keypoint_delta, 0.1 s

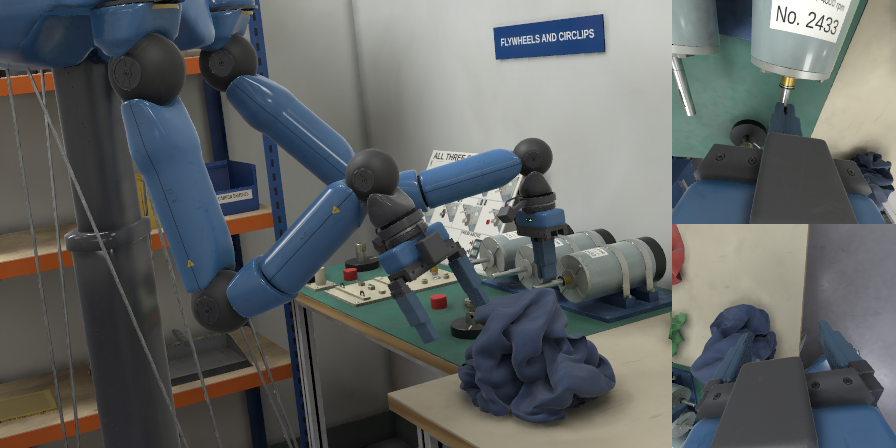R 122 373 1238, 41 90 -16, -76 24 -60, 94. L 358 458 1741, 5 100 -4, 43 -5 -90, 3. Camera 562, -2 18 98, 99 11 0

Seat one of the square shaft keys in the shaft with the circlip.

R500500500 L498504502504499501508499492
